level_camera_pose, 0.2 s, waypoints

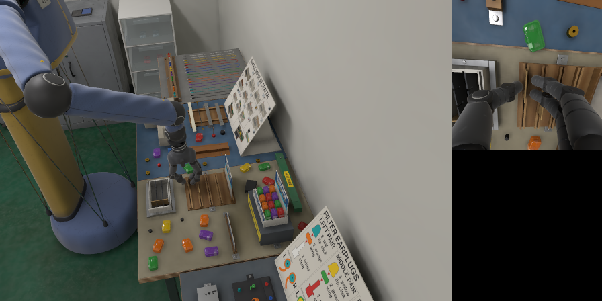R -197 1148 1101, 7 100 1, 98 -7 19, 14, tips 0 -19 176, 15 18 178, -15 18 178. Base. Camera 1188, -2 67 74, 100 3 0
R451787525507600501598493519014t500500500i500500500m500500500 B500500500

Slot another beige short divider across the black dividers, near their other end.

R451787525507600501598493519007t500503500i500497500m500497500
